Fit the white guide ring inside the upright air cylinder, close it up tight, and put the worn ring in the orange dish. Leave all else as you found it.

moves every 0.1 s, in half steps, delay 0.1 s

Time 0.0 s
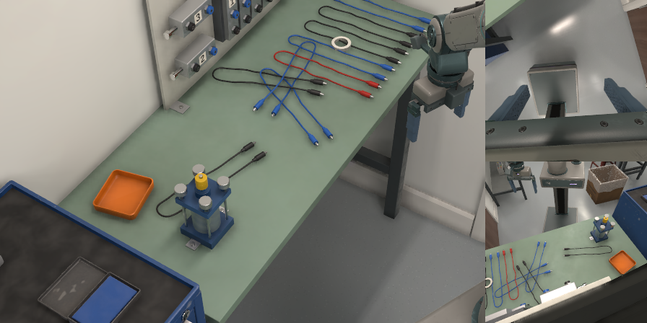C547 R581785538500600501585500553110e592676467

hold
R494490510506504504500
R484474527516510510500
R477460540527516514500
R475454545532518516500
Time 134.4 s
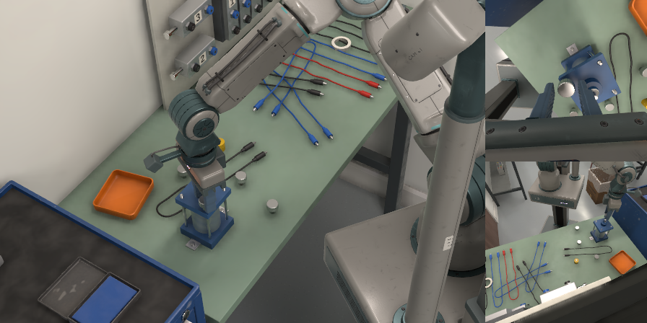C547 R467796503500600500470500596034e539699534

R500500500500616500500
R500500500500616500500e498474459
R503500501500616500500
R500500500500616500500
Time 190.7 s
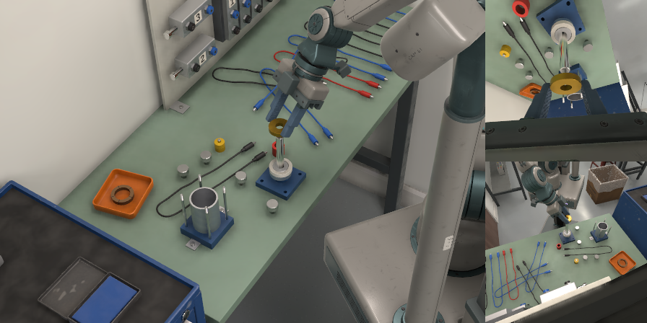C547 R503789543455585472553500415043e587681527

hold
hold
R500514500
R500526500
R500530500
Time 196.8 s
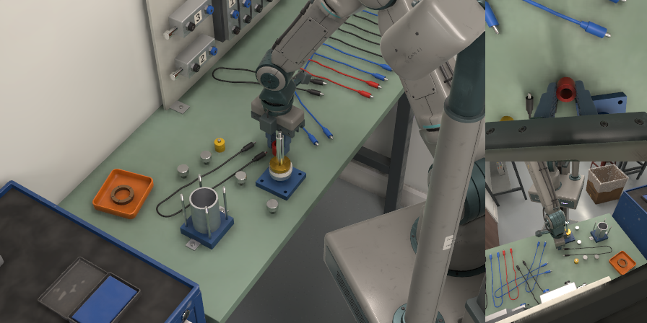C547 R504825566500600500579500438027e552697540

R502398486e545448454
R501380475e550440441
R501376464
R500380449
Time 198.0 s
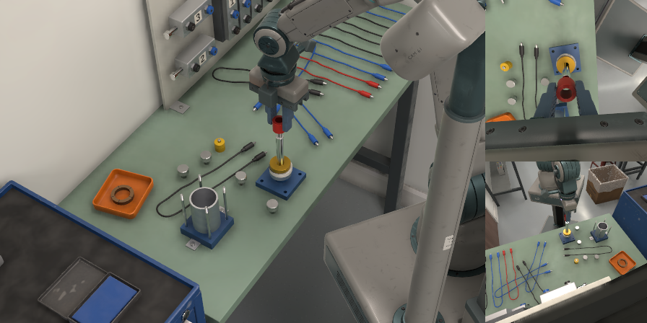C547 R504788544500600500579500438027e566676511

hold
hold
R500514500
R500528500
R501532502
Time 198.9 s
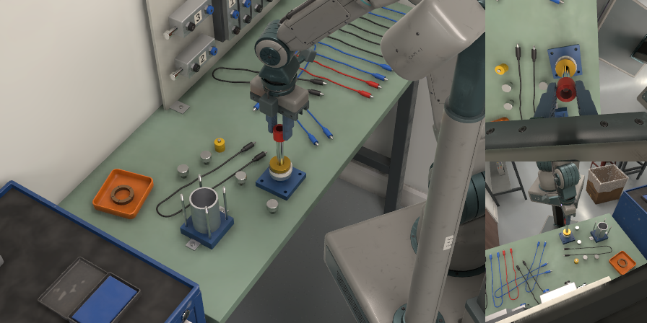C547 R504794544500600500578500438027e564678515

hold
R500520500
R500544500
R500568500e477526544
R500576500
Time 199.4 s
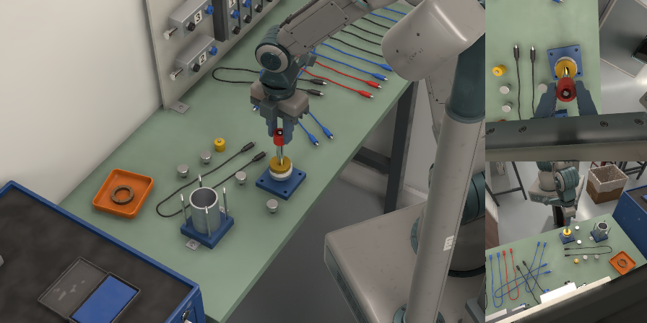C547 R504799544500600500579500438027e561680519

R500566500
R500546500
R502528499
R502518499
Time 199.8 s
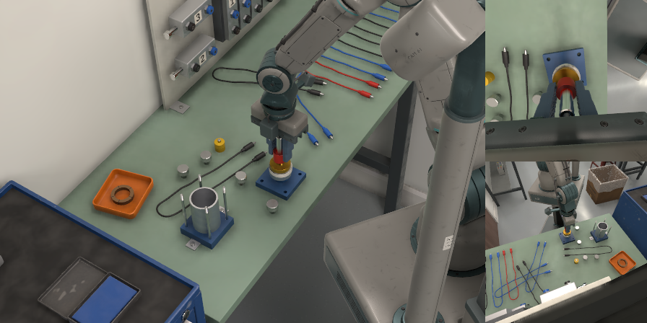C547 R504811544500600500578500438027e556685525

R500510500
R501504502
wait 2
R500500500
hold
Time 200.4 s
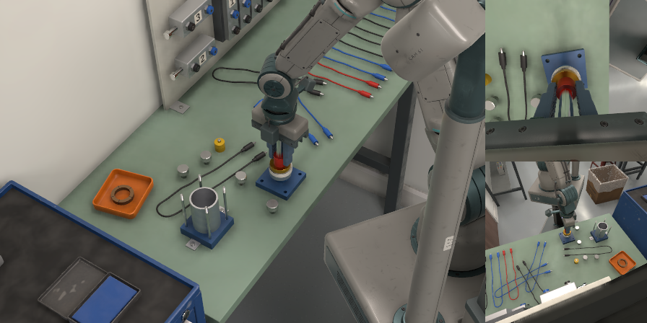C547 R504813544500600500579500438027e556685525

hold
hold
R500500500500500500510
hold
hold
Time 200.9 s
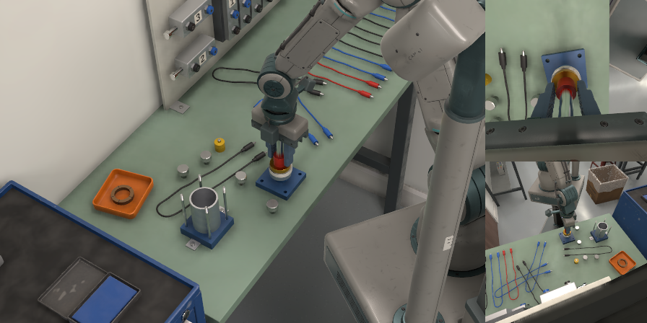C547 R504813544500600500579500438037e556685525

hold
R500492500
R501472502
R501452502
R502444499
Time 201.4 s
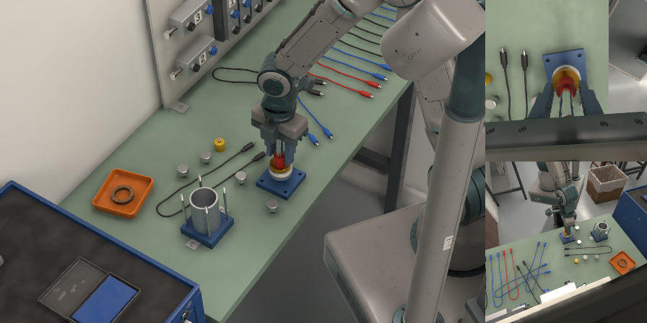C547 R504809544500600500579500438037e558683523

R499454498
R500474500
hold
hold
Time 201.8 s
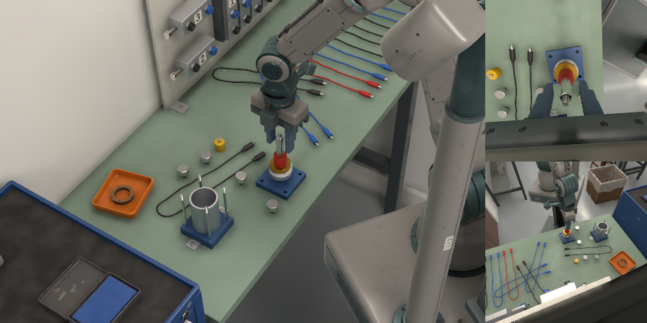C547 R504801544500600500579500438037e561680519

hold
R500500500500500500463
hold
hold
hold
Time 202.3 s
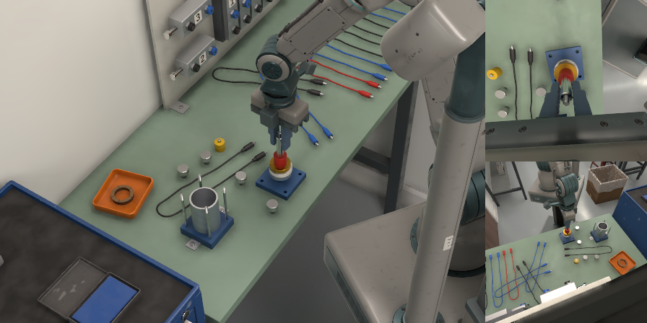C547 R504801544500600500579500438015e561680519

R500492500
R500470500
R497444499500492500500
R489420492500472500500
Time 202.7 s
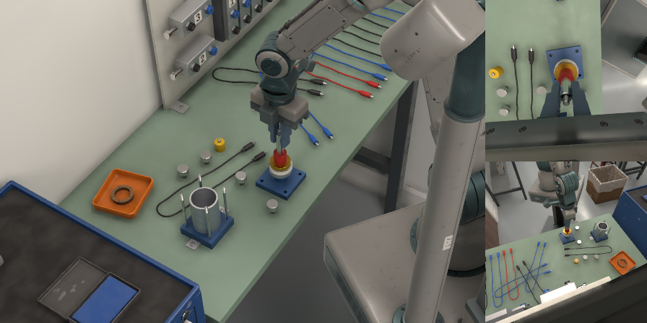C547 R504796544500600500580500439015e563679517

R474412482500446500500
R453410467500420500500
R437412452498404501500e507494486
R427418444498394501500e497500499
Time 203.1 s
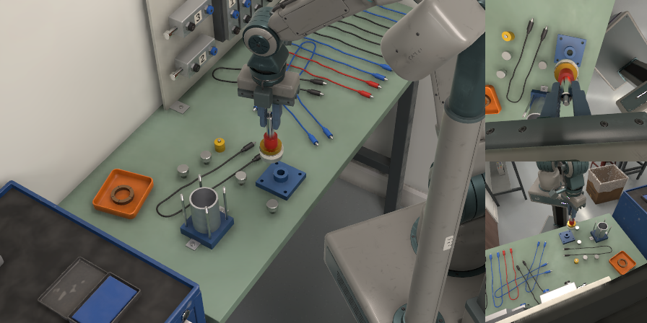C547 R496779538501600500599499485015e566676511

R422426442499390503500e487506510
R416436436499390503500e475512521
R415450434501396502500
R417466437500406500500
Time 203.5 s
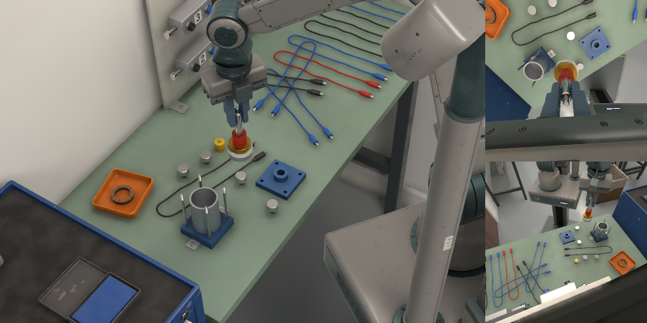C547 R480766525500600500582500557015e562678514

R424488443498426501500
R437514452498458501500
R456540463500482500500
R474562477
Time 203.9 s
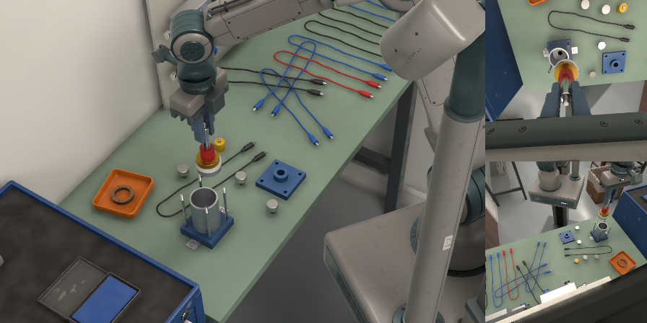C547 R467768515500600500557500582015e551684519

R486572489
R496564497
R499546498e486516518
R502522499
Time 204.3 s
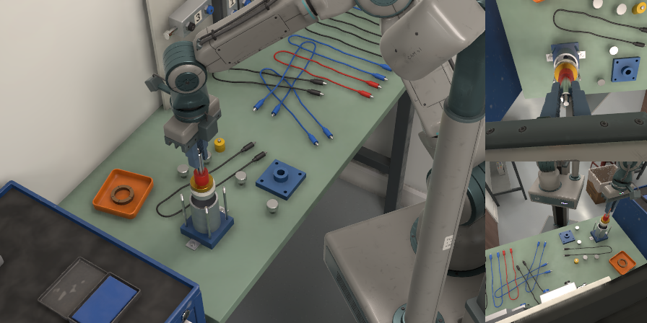C547 R465781513501600500556500583015e545688523

hold
hold
hold
R500506500
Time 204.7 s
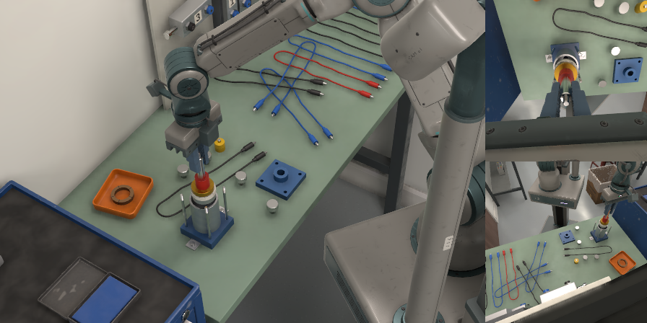C547 R465782513501600500556500583015e545688523

R498514501
R500520500
R501518502
R501516502
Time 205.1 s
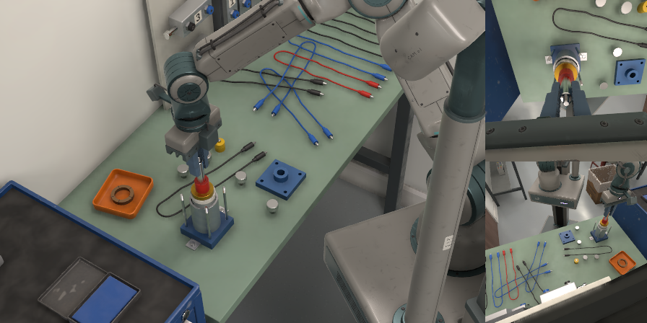C547 R465786514501600500556500583015e543690524

R498512501
R500508500
hold
hold
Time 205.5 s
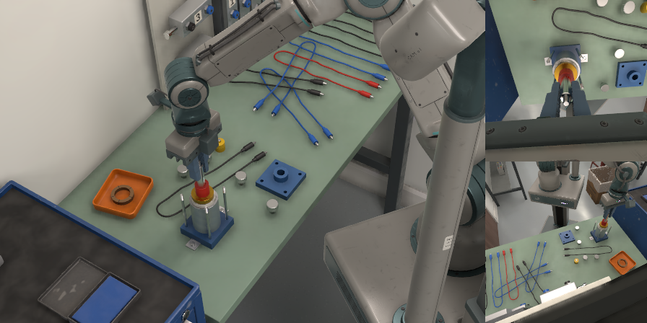C547 R465788514501600500556500583015e542690524

R500496500
hold
R500510500
R502532499
R502552499
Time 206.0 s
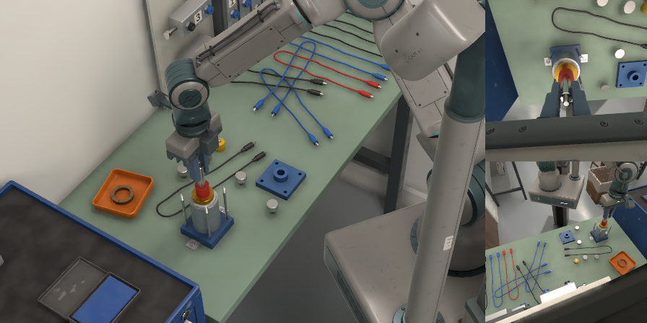C547 R465791514501600500556500583015e541691525

R502558499
R500548500
R500532500
R500518500
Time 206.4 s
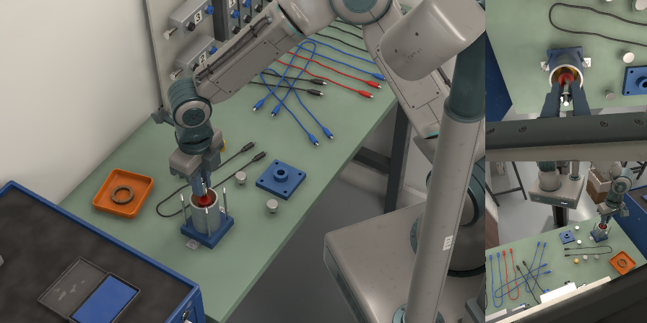C547 R464801514501600500556500583015e537695527

R502514499
R502510499
hold
hold
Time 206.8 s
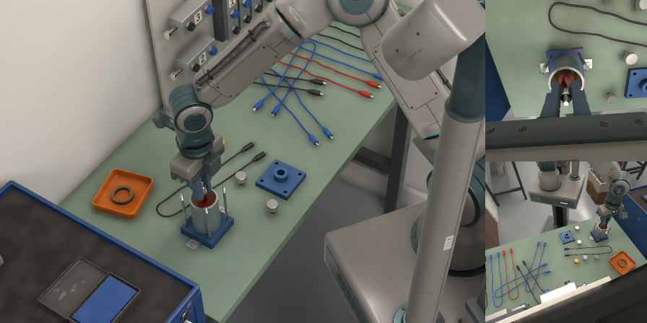C547 R464803514500600500556500583015e536696527

hold
R500498500
hold
hold
hold
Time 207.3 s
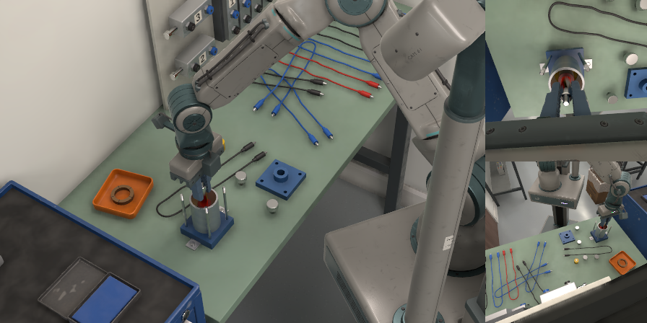C547 R464803514501600500556500583015e536696527

R500500500500500500540
R500500500500500500540
R500500500500500500540
R502500499500500500540
R502500499500500500540
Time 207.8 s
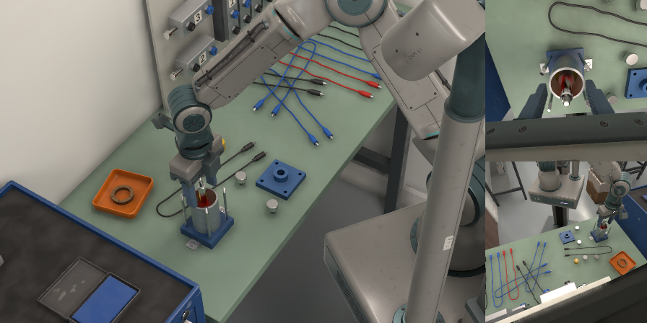C547 R464803514501600500556499583055e536696527

hold
hold
hold
hold
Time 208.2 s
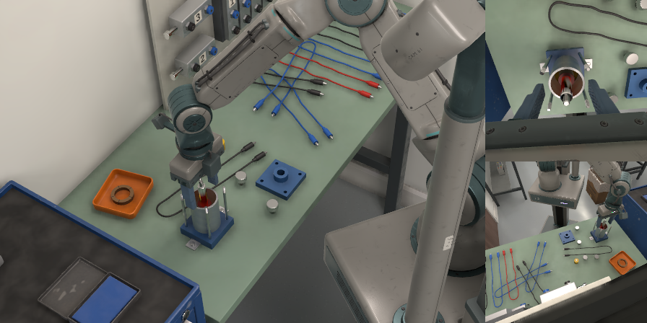C547 R465803513501600500556499583093e536696527

hold
R500498500
R500480500
R501458502
R504438505499500503500
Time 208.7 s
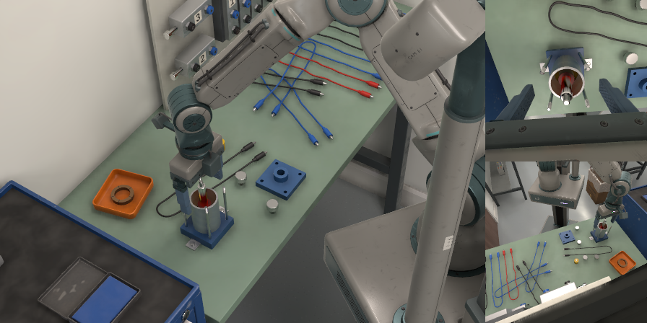C547 R464800514501600500556499583095e538694526

R511430508
R526444518
R547468533
R566500551
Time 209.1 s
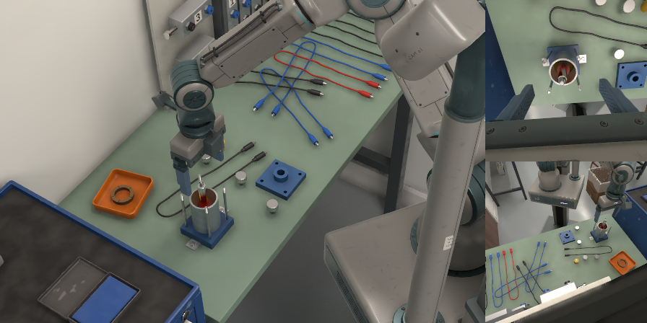C547 R468788516500600500556500583095e547688524

R581524563e557486517
R588544569
R590556568
R585564563
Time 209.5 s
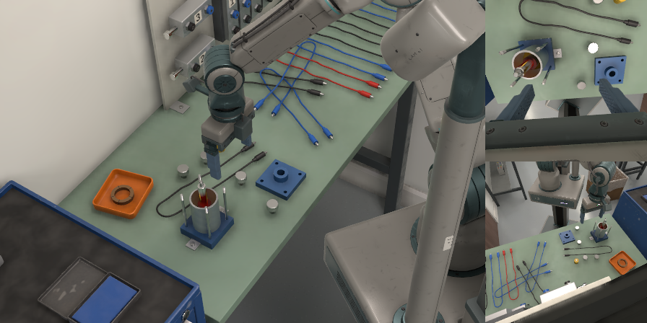C547 R484794529500600500556500583095e558686528

R582570561
R573572556
R565572549e513524541
R544566532
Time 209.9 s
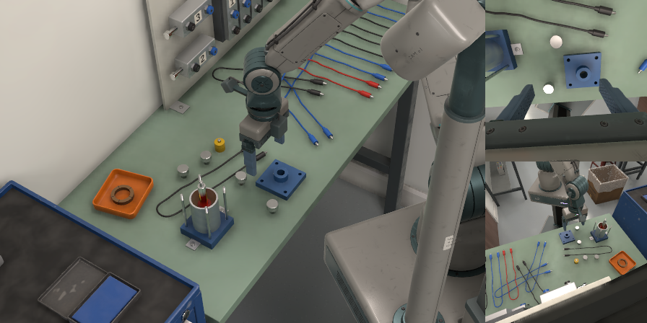C547 R500808541500600500556500583095e562688535

R524554517
R507532506
hold
R500502500
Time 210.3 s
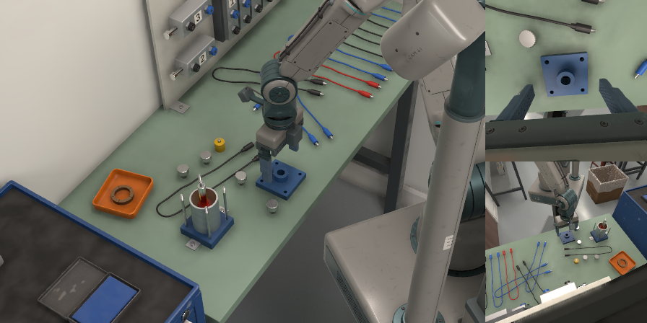C547 R504818545500600500556500583095e561692538

hold
hold
R500524500
R500550500
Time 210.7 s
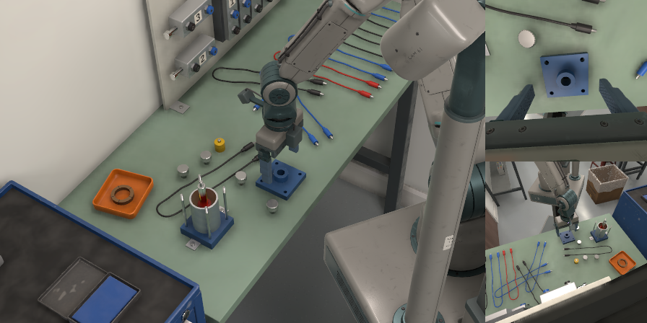C547 R504818544500600500556500583095e560692539

R499564498
R499554498
R501532497
R500512500
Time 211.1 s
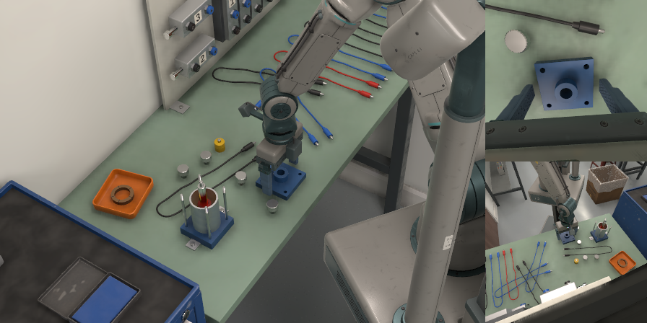C547 R504829544500600500556500583095e553698542

hold
hold
R500500500500500500460
R500500500500500500460
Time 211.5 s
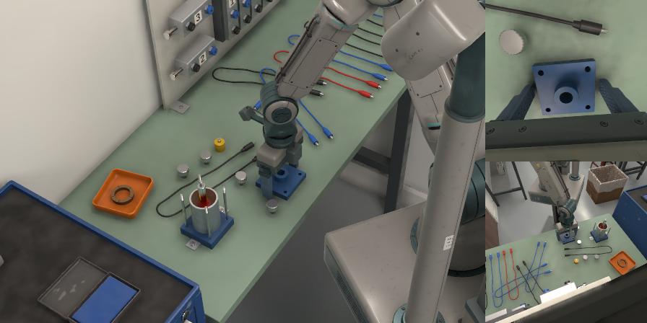C547 R504830544500600500556500583095e553698542

R500500500500500500460
R500500500500500500490
R500496500500500500490
R500476500500500500490
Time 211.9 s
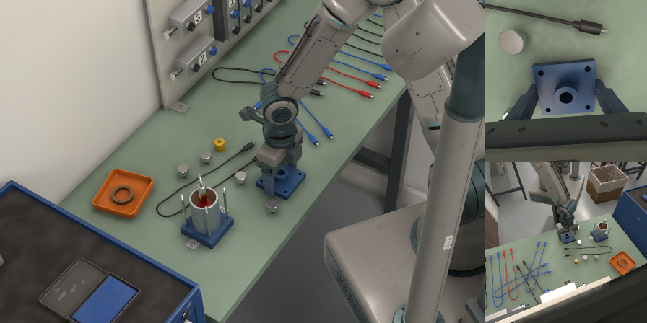C547 R504830544500600500556500583079e553698542

R496452497
R489424490e537464476
R476406483e537460467
R463398473e527460458
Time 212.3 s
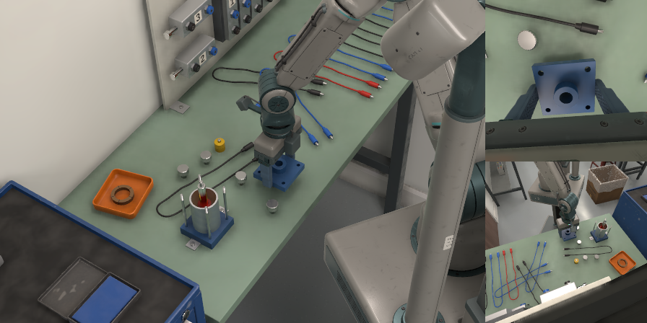C547 R502817543500600500556500583079e559691537

R451400461e512466455
R438408454
R431418449
R424426443
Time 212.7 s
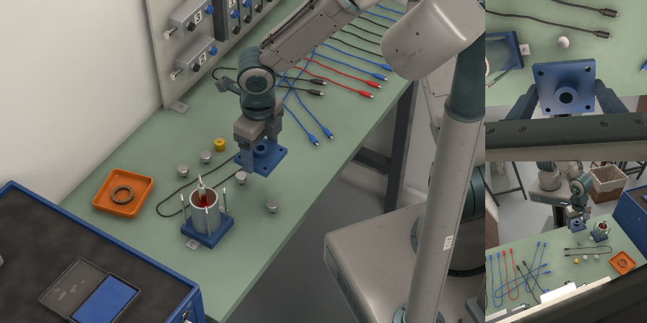C547 R492800535500600500556500583079e561686531

R420434438
R416446436
R416458436500500500500
R423480441e443524496
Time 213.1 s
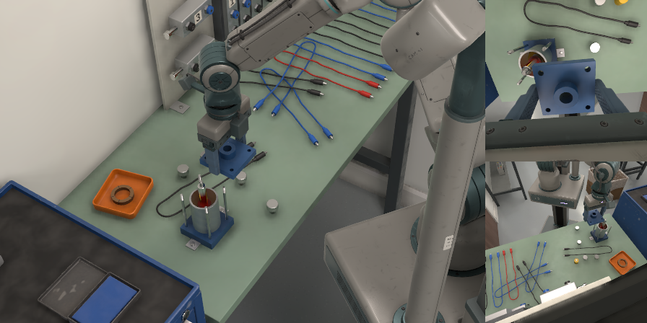C547 R474786521500600500556500583079e551686524

R437500452
R462522471
R482530486
R496524495
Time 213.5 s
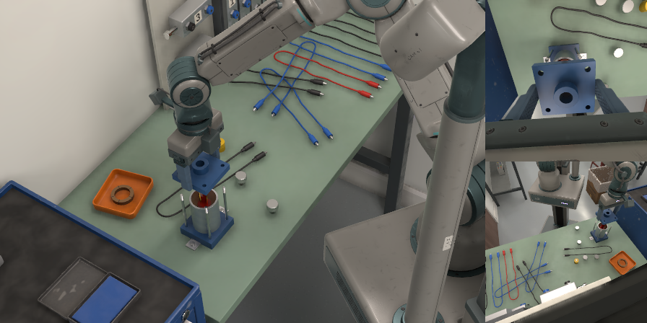C547 R465789514500600500556500583079e542691524

hold
hold
hold
hold
R503512501
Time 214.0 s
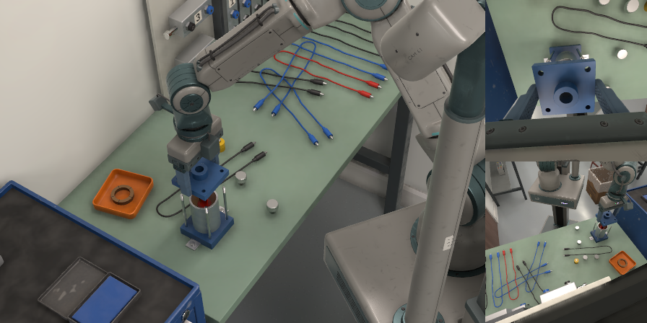C547 R465791513500600500556500583079e542691524

R503526501
R501530502
R500522500
R502512499
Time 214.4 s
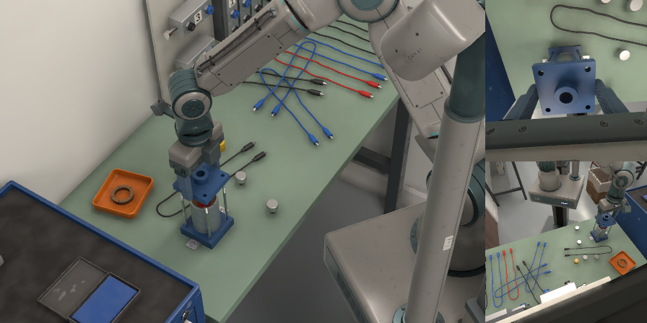C547 R465796514500600500557500582079e540693525

hold
hold
hold
R500506500
R500516500
